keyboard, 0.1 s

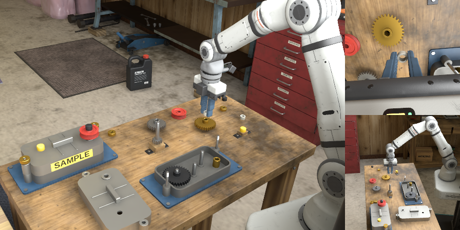R 155 650 1122, 1 100 0, 62 0 -78, 19. Base. Camera 746, 3 51 86, 100 -6 0

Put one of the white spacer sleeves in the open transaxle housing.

> a4 r5 s23 x6
